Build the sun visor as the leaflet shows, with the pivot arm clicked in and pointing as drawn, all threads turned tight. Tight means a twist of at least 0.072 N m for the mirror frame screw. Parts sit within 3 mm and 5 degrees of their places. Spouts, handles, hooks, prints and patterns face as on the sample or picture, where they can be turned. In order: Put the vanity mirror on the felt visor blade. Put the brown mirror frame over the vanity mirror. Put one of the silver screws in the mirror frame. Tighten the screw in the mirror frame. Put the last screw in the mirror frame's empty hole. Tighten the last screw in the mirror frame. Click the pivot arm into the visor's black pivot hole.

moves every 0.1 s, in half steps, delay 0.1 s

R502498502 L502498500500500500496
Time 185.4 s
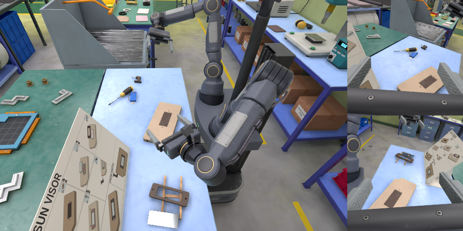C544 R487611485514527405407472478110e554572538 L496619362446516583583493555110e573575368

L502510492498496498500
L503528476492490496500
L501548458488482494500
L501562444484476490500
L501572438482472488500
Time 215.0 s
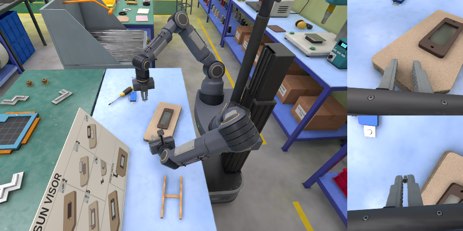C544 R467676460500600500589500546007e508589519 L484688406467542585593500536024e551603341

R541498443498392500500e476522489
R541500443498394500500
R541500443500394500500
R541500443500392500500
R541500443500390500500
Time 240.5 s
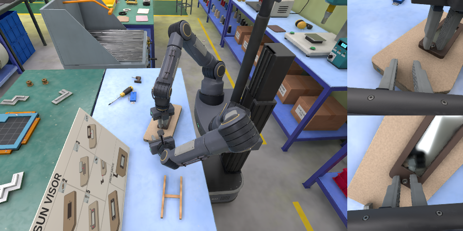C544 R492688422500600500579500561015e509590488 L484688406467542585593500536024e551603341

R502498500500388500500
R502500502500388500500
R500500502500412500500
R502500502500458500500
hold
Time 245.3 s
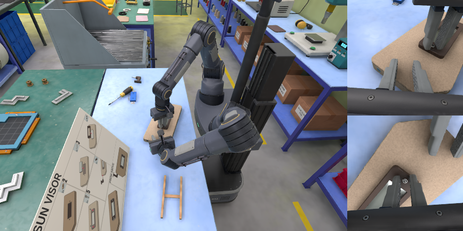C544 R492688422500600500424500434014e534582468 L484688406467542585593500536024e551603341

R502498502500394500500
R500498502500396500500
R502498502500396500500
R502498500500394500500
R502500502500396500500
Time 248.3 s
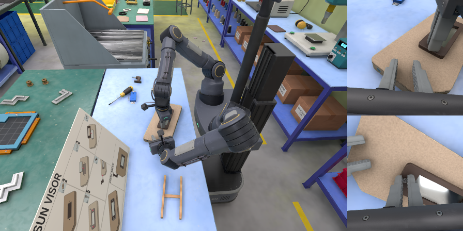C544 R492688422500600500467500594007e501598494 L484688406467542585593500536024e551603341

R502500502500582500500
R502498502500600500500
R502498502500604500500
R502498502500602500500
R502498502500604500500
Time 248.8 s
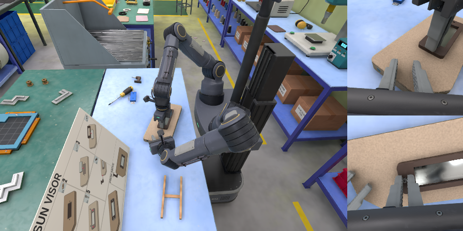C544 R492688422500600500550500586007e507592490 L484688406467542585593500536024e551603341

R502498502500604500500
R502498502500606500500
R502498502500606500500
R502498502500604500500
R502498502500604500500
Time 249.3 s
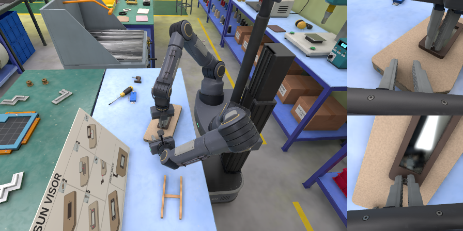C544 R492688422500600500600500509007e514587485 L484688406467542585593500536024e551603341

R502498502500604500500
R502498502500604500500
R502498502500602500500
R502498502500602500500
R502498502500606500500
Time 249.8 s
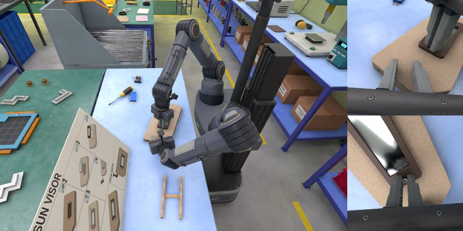C544 R492688422500600500565500424007e521584480 L484688406467542585593500536024e551603341

R502498502500606500500
R502498502500604500500
R502498502500606500500
R502498502500604500500
R502498502500602500500
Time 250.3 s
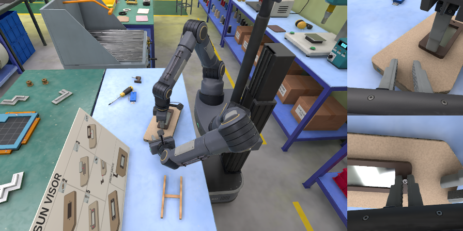C544 R492688422500600500474500403007e529582473 L484688406467542585593500536024e551603341

R500498502500604500500
R500498502500606500500
R500498502500600502500
R502498502500564502500
hold
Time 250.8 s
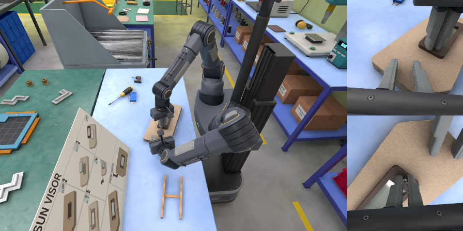C544 R492688422500600500411500454007e537582467 L484688406467542585593500536024e551603341

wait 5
R502498504
hold
hold
R502498504500546500500
R502498504500592500500
R502498502500614500500
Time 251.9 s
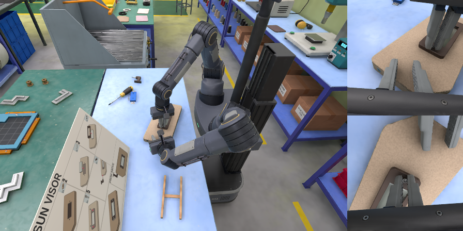C544 R492688422500600500401500485007e539582464 L484688406467542585593500536024e551603341

R502498502500608500500
R502498502500570500500
hold
hold
hold
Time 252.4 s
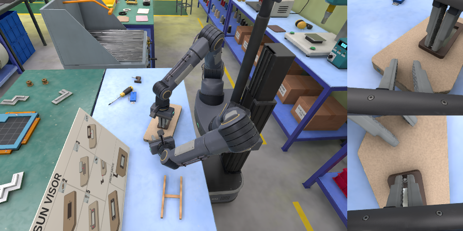C544 R492688423500600500407500536006e544583460 L484688406467542585593500536024e551603341

R502498502500534500500
R502498502500568500500
R502498502500580500500e539520459
R500498502500576500515e553532443
R500498502500548502500
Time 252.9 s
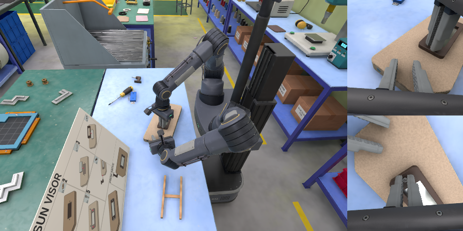C544 R492688423501600500437501578007e551587452 L484688406467542585593500536024e551603341

hold
R500498502
hold
hold
hold
hold
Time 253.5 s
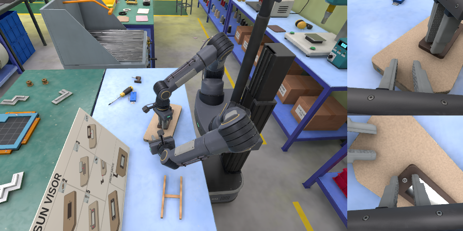C544 R492687422500600500443500582021e553588451 L484688406467542585593500536024e551603341

R490484514500488500500e502500500
R477468528500470500500e498494508
R463468543500440500500e473482527
R451478559500412500500e447474547
R443488567500396500500e429470564
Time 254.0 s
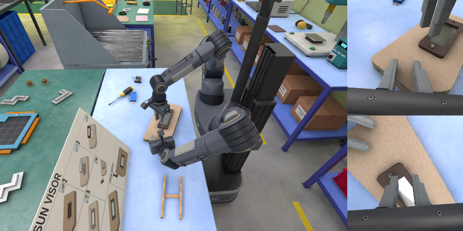C544 R484682431500600500415500552021e548585456 L484688406467542585593500536024e551603341

R443494567500396500500e426478568
R443496567500394500500
R443498567500394500500
R443498567500394500500
R443498567500394500500
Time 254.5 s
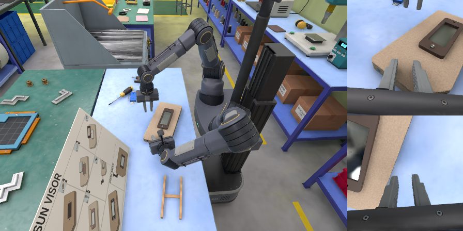C544 R468681448500600500409500460021e530581474 L484688406467542585593500536024e551603341

R440498569500392500500
R441500567500394500500
R443500567500394500500
R443500567500392500500
R440502569500392502500
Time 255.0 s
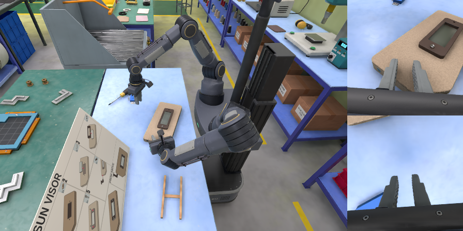C544 R452681466500600500484500401021e515584491 L484688406467542585593500536024e551603341

R443506565500396500500
R445510567500394500500
R449518561500400500500
R461522547500418500500
R473524531500440500500
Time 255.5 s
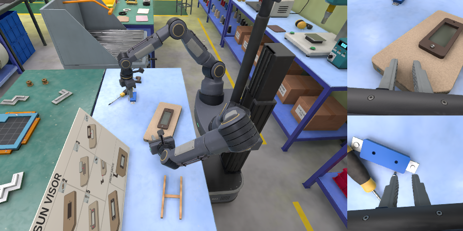C544 R438685482500600500566500425021e505592504 L484688406467542585593500536024e551603341

R488514514500468502500
hold
hold
hold
hold
hold
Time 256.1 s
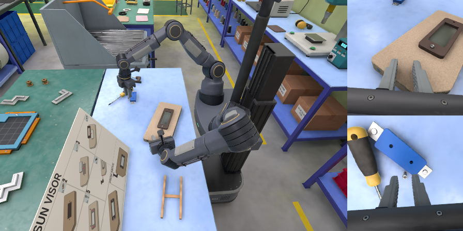C544 R437687483500600500576501435021e503593506 L484688406467542585593500536024e551603341

hold
R502500500
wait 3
R500510502
R498520502
R500520500
R500514500
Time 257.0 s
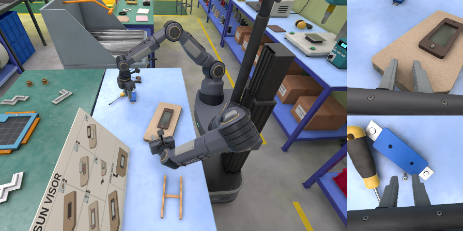C544 R436690483500600500576500435021e502595505 L484688406467542585593500536024e551603341

R502508502
hold
hold
R502498500498500500479
hold
R500500502500500500500
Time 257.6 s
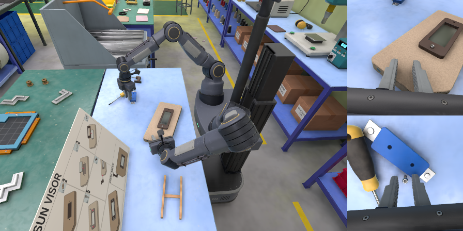C544 R436692483500600500576500435021e502595506 L484688406467542585593500536024e551603341

hold
hold
hold
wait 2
R506476498500488500500
R512452496500470500500
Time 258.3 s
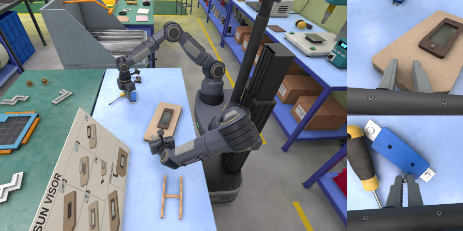C544 R436691483500600500576500435007e502595506 L484688406467542585593500536024e551603341

R526440491500440500500
R544444485500414500500
R559454477500400500500
R569468472500398500500e536466519
R575482470500396498500
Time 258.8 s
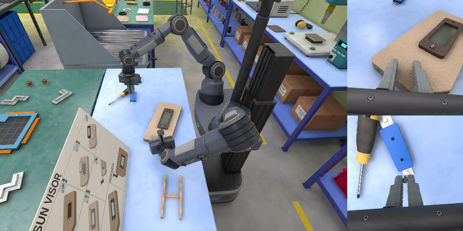C544 R446678479499600500600501498007e511585512 L484688406467542585593500536024e551603341

R577490468500396498500
R577496468500394500500
R575498470500396500500
R577498470500396500500
R577500470500398500500
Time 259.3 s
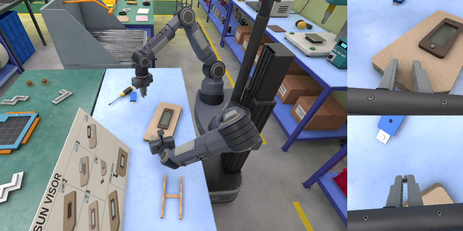C544 R466676470500600500559500581007e518580517 L484688406467542585593500536024e551603341

R579500468500396498500
R577500470500396498500
R575502470500396498500
R575506470498396500500
R573512470498400500500
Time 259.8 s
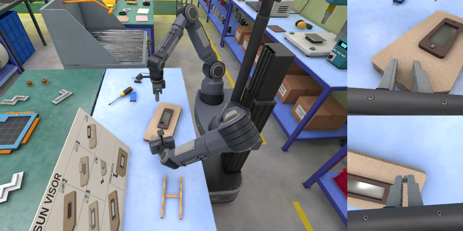C544 R486677461500600501467499594007e521579520 L484688406467542585593500536024e551603341

R569516472500406500500
R552520479500424498500
R534520487500444498500
R518518494500470500500
R506510498
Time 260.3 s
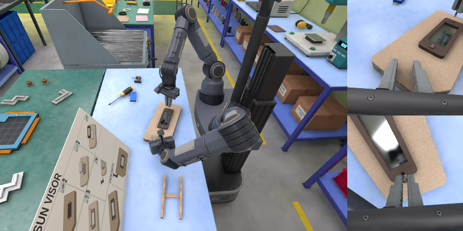C544 R500682456500600500414500551007e518581519 L484688406467542585593500536024e551603341

R502504502
hold
hold
hold
R500500502
R500502502
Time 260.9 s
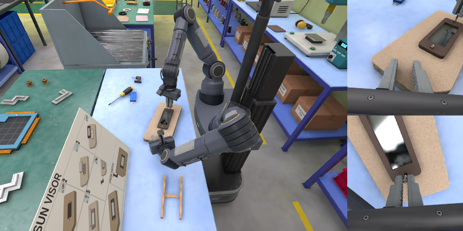C544 R500683456500600500413500550007e517581519 L484688406467542585593500536024e551603341

R500506500
R502508500
R502506502
R502506502
hold
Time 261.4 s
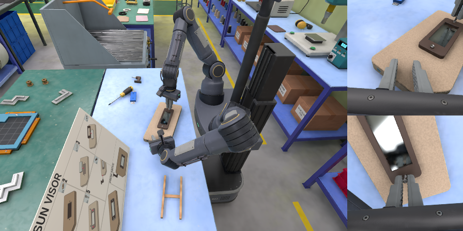C544 R500685456500600500413500550007e516582518 L484688406467542585593500536024e551603341

hold
hold
R500508502
R500516502500508500500
R500512502500546500500
R500504500498586500500
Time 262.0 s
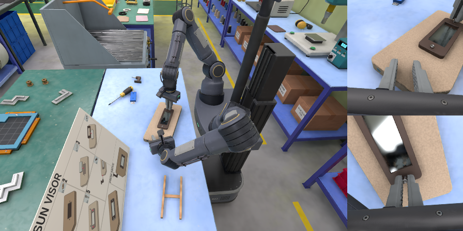C544 R500687456500600500417500555007e516582517 L484688406467542585593500536024e551603341

R500500502500606500500e527480477
R500500502500612500500
R500500502500614502500
R500500502500610502500
R500500502500610500500
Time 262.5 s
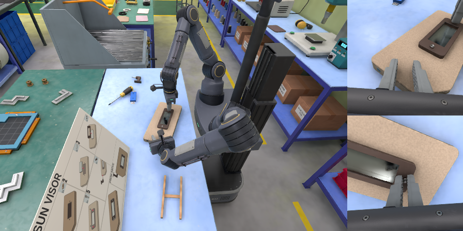C544 R500687456500600500500500600007e522577511 L484688406467542585593500536024e551603341

R500502502500610500500
R500502502500614500500
R500500502502612500500
R500500502502614500500
R500502502500610500500
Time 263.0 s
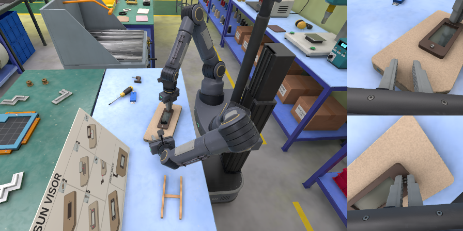C544 R500687456500600500586500552007e527574505 L484688406467542585593500536024e551603341

R500502502500610502500
R500502502500614502500
R500502502500610500500e527490469
R500502502500610500500
R500502502500612500500
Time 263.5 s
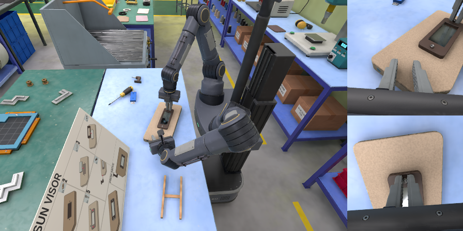C544 R500687456500600500589500454007e534572498 L484688406467542585593500536024e551603341

R500502502500612500500
R500502502500614500500
R500502502500612500500
R500502502500614500500
R500502502500610500500
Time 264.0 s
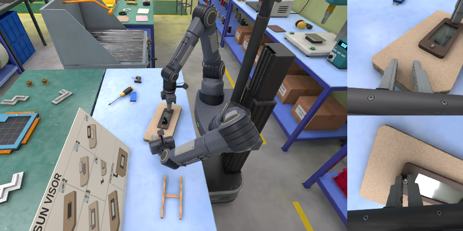C544 R500687456500600500506500400007e540571490 L484688406467542585593500536024e551603341

R500502502502612500500
R500502502502612500500
R500502502500610500500
R500502502500612502500
R500502502500612502500e535510449
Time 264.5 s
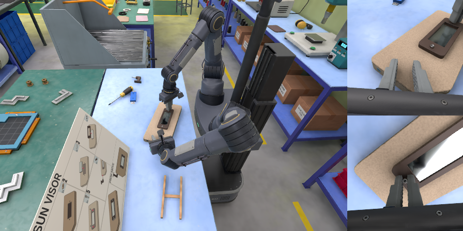C544 R500687456500600500418500443007e548572480 L484688406467542585593500536024e551603341

R500502502500612500500
R500502502500612500500
R502502502500612500500
R502502502502612500500
R502502502502612500500
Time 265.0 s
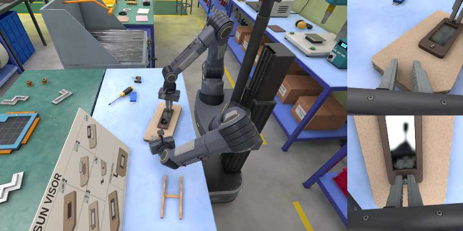C544 R500687456500600499409500541007e556576467 L484688406467542585593500536024e551603341

R502502502500612500500
R502502502500604502500e533536443
R500500502502566500500
R500500502502526500500
hold
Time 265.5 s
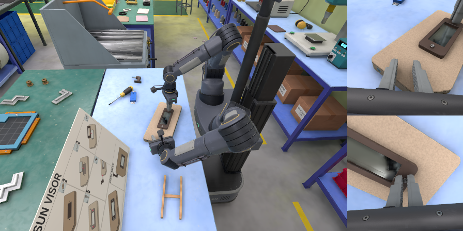C544 R500687456500600500467500595007e562582457 L484688406467542585593500536024e551603341

hold
R502500502500498502510
R502500502500500502508
R502500502500500500500
R502502502
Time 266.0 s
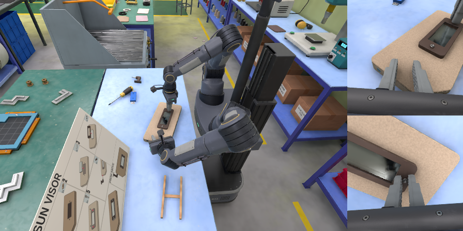C544 R500687456500600500468500595017e563582457 L484688406467542585593500536024e551603341

R500500502500474500500
R502500502500432500500
R502500500500400500500
R502500500500390500500
R502498502500386500500
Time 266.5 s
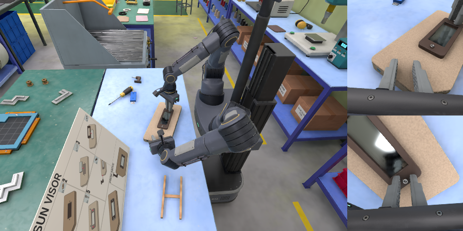C544 R500688455500600500418500557015e558577465 L484688406467542585593500536024e551603341

R502498502500390500500
R502498502500390500500
R500498502500388500500
R500500502500388498500
R502500502500388498500
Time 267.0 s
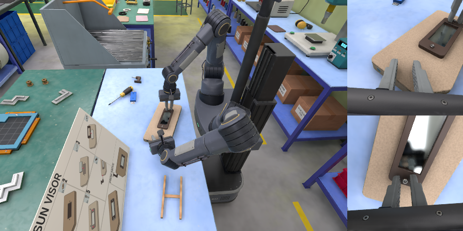C544 R500688456500600501409500459015e549572477 L484688406467542585593500536024e551603341

R502498502498388500500
R502498502498386500500
R502500502500390500500e475498531
R502500502500390500500
R502498502500388500500
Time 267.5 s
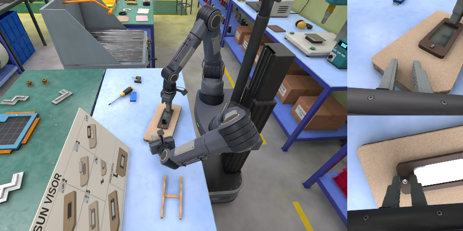C544 R500688455500600500488500401015e542571488 L484688406467542585593500536024e551603341

R502498502500388500500
R502498502500390500500
R502500502500390500500
R502500502500390500500
R500500502500388500500
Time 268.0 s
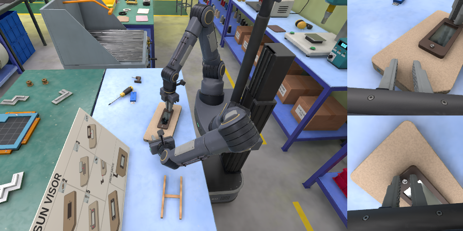C544 R500688456500600500579500439015e534572497 L484688406467542585593500536024e551603341

R502498502500390500500
R502498502500388500500
R502500502500388500500
R500500502500390500500e482508520
R502500500500386500500
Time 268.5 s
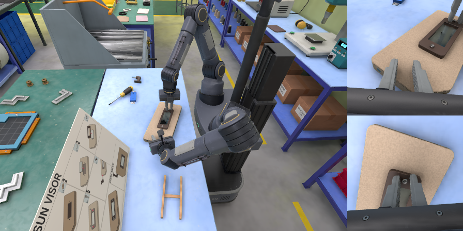C544 R500688456500600500593500536015e528574504 L484688406467542585593500536024e551603341

R502498500500388500500
R502500502500390500500
R502500502500386500500
R502500502500390500500
R500498502500390500500
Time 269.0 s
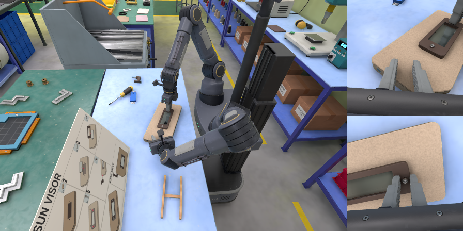C544 R500688456500600500517500599015e522577510 L484688406467542585593500536024e551603341

R502498502500390500500
R502500500500386500500
R502500502500386500500
R500500502500388500500e480516520
R502500502500412500500
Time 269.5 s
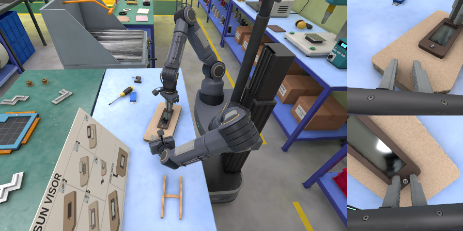C544 R500688456499600500424499565015e517581516 L484688406467542585593500536024e551603341

R502498500500456500500
hold
hold
R502500502500502498485
hold
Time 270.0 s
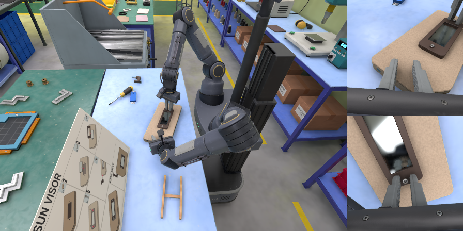C544 R500687456500600500413500550015e516582517 L484688406467542585593500536024e551603341

hold
hold
hold
hold
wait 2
R502500500500544502500
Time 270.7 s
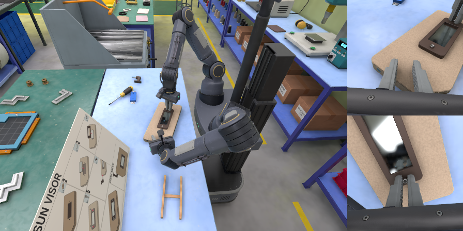C544 R500688456500600500413500550008e515582517 L484688406467542585593500536024e551603341

R502500500500588502500
R502500500500606500500
R502500502498606500500
R502500502500608502500
R502500502500606500500
